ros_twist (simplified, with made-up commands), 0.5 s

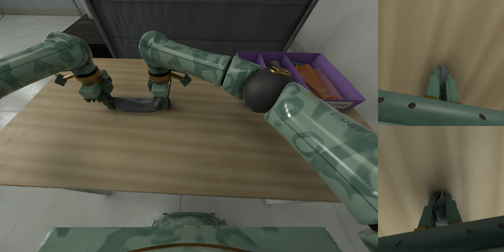R 570 91 15, -1 2 -100, -100 3 1, 18. L 569 311 15, 1 0 -100, 100 -2 1, 7. Base. Head 0 57. Camera 220 0 401, 54 0 -84, 0 -100 0

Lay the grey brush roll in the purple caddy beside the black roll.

right_twist: {linear: {x: 0.000, y: 0.001, z: 0.027}, angular: {x: 0.00, y: 0.00, z: 0.00}}
right_gripper: {position: 0.009}
left_twist: {linear: {x: 0.000, y: -0.001, z: 0.027}, angular: {x: 0.00, y: 0.00, z: 0.00}}
left_gripper: {position: 0.007}
cmd_vel: {linear: {x: 0.000, y: 0.000}, angular: {z: 0.000}}
head: {pan: 0.00, tilt: 0.00}
